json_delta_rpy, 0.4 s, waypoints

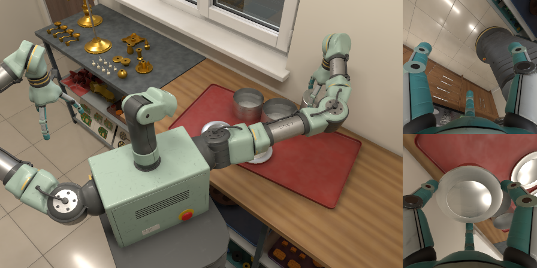R 185 -754 1020, 0 0 -100, 63 77 0, 122, tips 0 -70 147, 60 34 147, -60 33 147. L 412 185 1117, 0 0 -100, 0 -100 0, 142, tips 0 82 147, 71 -41 147, -71 -41 147. Base. Camera -542 122 1919, 61 -30 -73, -44 -90 0

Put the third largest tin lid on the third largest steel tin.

{"right": {"position": {"x": 137.4, "y": 84.0, "z": 1.8}, "rotation": {"roll": -0.1, "pitch": -0.1, "yaw": 7.3}, "grip": 0.76, "thumb": {"thumb_x": 0.0, "thumb_y": 28.2, "thumb_z": 1.0}, "index": {"index_x": -37.7, "index_y": -20.2, "index_z": -2.2}, "middle": {"middle_x": 37.7, "middle_y": -20.0, "middle_z": -2.1}}, "left": {"position": {"x": 0.6, "y": 0.3, "z": -0.3}, "rotation": {"roll": -0.1, "pitch": 0.0, "yaw": 0.0}}, "base": {"forward": -0.1, "left": 0.1, "turn_left": 0.0}}
